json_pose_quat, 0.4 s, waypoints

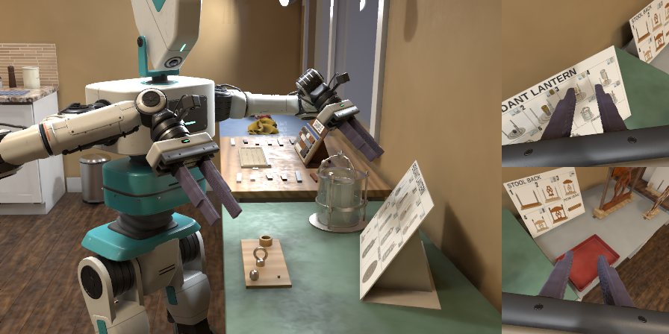R 562 -294 341, 77 -5 -64, -7 -100 0, 42. L 563 288 341, 76 6 -64, 7 -100 -1, 34. Base. Camera 1170 -968 682, -61 75 -27, 77 63 1
{"right": {"position": [0.562, -0.294, 0.341], "rotation": [0.014, 0.905, -0.033, 0.423], "gripper": 0.042}, "left": {"position": [0.563, 0.288, 0.341], "rotation": [0.017, -0.906, -0.029, -0.421], "gripper": 0.034}, "base": [0.000, 0.000, 0.000]}

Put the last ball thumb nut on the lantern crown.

{"right": {"position": [0.562, -0.293, 0.342], "rotation": [0.015, 0.906, -0.033, 0.423]}, "left": {"position": [0.561, 0.290, 0.341], "rotation": [0.017, -0.906, -0.029, -0.422]}, "base": [0.000, 0.000, -0.054]}
